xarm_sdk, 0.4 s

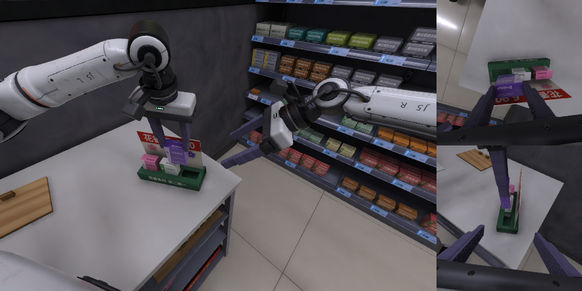R 497 108 189, -6 73 -69, 100 9 0, 108. L 451 261 197, 17 11 -98, -19 98 7, 58. Base. Head 19 42. Camera 149 27 518, 70 24 -67, 33 -95 0
right.set_servo_cartesian([496.7, 107.9, 188.9, 179.6, -46.8, 95.3])
right.set_gripper_position(719)
left.set_servo_cartesian([451.3, 260.6, 197.3, 175.7, 10.5, -169.9])
left.set_gripper_position(383)
base.move(0.0, 0.0, 0.0)
head.move(19.1, 41.9)

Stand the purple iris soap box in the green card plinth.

right.set_servo_cartesian([496.5, 107.9, 188.9, 179.6, -46.8, 95.3])
left.set_servo_cartesian([466.9, 239.9, 153.7, 174.8, 10.1, -174.9])
left.set_gripper_position(320)
